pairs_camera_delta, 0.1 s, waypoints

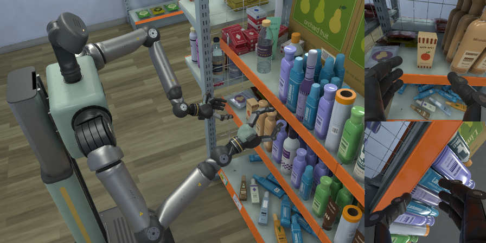R 328 -11 1304, 81 -58 5, -58 -82 -2, 46, tips 0 -33 145, 23 31 147, 0 31 147, -23 31 147. L 210 -52 1746, 93 1 37, 29 60 -75, 77, tips 0 48 145, 23 -46 147, 0 -47 147, -23 -47 147. Camera 1240, -10 -75 -66

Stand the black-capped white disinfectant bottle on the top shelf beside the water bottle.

R: position x=+10 y=+38 z=+77 rotation rx=-23.3 ry=-3.6 rz=+3.8 grip=-1 thumb thumb_x=+0 thumb_y=+0 thumb_z=+0 index index_x=+0 index_y=+0 index_z=+0 middle middle_x=+0 middle_y=+0 middle_z=+0 ring ring_x=+0 ring_y=+0 ring_z=+0 | L: position x=+1 y=+0 z=-1 rotation rx=+0.1 ry=+0.1 rz=+0.0 grip=+1 thumb thumb_x=+0 thumb_y=+1 thumb_z=+0 index index_x=+0 index_y=+0 index_z=+0 middle middle_x=+0 middle_y=+0 middle_z=+0 ring ring_x=+0 ring_y=+0 ring_z=+0
